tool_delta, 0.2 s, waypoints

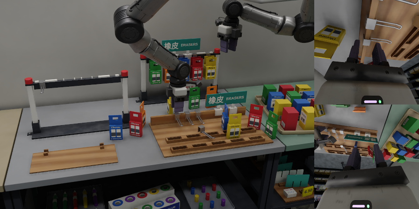R 313 425 1469, -1 100 0, 85 1 53, 36. L 89 649 1339, 0 100 0, 23 0 -97, 35. Base. Camera 1583, 0 43 90, 100 0 0

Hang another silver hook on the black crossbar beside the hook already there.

R501499500500500500500 L499500506500500500500 B500500500
